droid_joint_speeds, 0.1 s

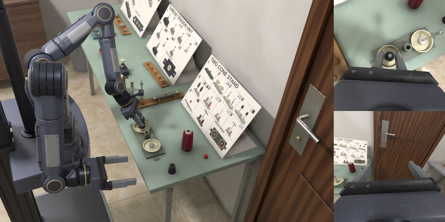R joints 105 4 0 140 83 91 2, 227 -446 361, 99 -13 -11, -10 -97 24, 110. L joints 8 65 20 120 33 -37 110, 446 38 61, 46 -26 -85, -50 -87 0, 33. Torso joints 574. Base. Camera 15 -1174 1302, 31 67 -67, 92 -39 4

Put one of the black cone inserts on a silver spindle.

[0.00, 0.00, 0.00, 0.00, 0.00, 0.00, 0.00, 0.00, 0.00, 0.00, 0.00, 0.00, 0.00, 0.00, 0.00, 0.64, 0.000, 0.000, 0.000, 0.00]
